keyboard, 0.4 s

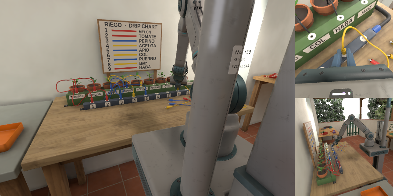R 225 302 991, 16 71 69, 98 0 -22, 13. Base. Camera 367, 0 36 93, 100 -1 0

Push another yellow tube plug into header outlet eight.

> f3 x13
